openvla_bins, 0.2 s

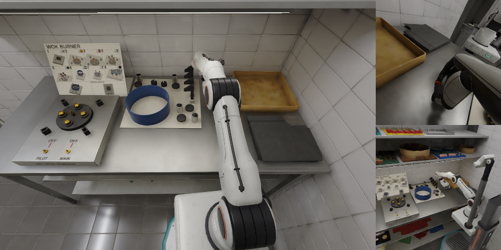R 199 -106 977, 26 55 79, 33 72 -61, 2, tips 25 49 154, 26 82 156, 9 62 95, -14 58 85, -30 58 76. Base. Camera 711, 0 -61 -80

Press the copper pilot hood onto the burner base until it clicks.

128 127 127 128 128 128 1 128 126 129 127 131 129 128 128 127 128 128 127 128 128 127 128 128 128
